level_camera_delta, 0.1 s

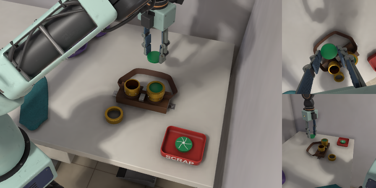R 50 682 756, 1 100 0, 76 -1 -65, 48. Base. Camera 816, 1 76 65, 100 -1 0

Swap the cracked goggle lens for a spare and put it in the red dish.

R464500463499496502488 B500500500
